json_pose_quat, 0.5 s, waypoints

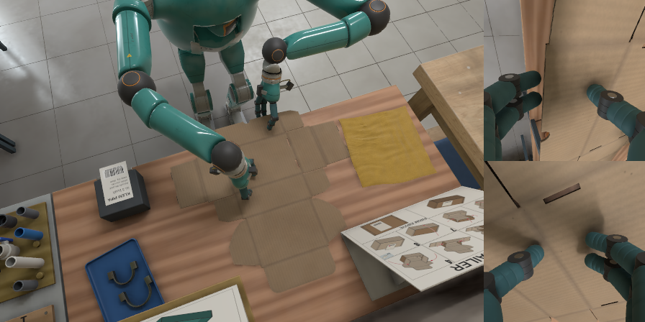R 680 -51 802, 4 26 -97, -94 33 4, 40, tips 0 -29 146, 12 28 146, -12 28 146. L 486 69 784, 44 -18 -88, 90 10 43, 44, tips 0 31 146, 12 -30 147, -12 -30 147. Base. Camera 915 -158 1646, -34 12 -93, 29 96 1
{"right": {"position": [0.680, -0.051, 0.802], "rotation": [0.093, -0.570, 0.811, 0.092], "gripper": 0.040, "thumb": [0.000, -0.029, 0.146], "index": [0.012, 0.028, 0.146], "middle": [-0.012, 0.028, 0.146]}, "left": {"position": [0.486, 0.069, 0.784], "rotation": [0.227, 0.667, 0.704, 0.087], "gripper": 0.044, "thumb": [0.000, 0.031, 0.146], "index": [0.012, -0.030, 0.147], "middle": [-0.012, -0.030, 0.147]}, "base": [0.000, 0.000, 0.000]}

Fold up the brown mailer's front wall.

{"right": {"position": [0.680, -0.051, 0.788], "rotation": [0.091, -0.571, 0.811, 0.091], "gripper": 0.043, "thumb": [0.000, -0.030, 0.145], "index": [0.012, 0.031, 0.149]}, "left": {"position": [0.515, 0.070, 0.823], "rotation": [0.190, 0.679, 0.708, 0.045], "gripper": 0.006, "thumb": [0.000, 0.010, 0.139], "index": [0.012, -0.013, 0.143], "middle": [-0.012, -0.012, 0.142]}, "base": [0.000, 0.000, 0.001]}
